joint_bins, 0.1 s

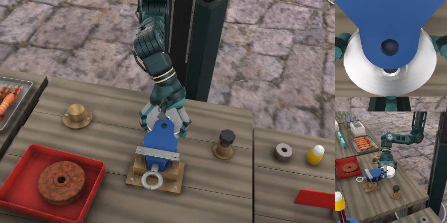R joints -40 -3 112 31 -84 132, 290 249 77, 0 0 -100, 3 -100 0, 102, tips 0 -64 153, 49 29 152, -49 28 152. Torso joints 761. Base. Camera 806 655 823, -54 -42 -73, -67 74 6

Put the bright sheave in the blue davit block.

129 133 123 128 128 127 151 128 128 128 128 128 128 128 128 128 128 128 128 128
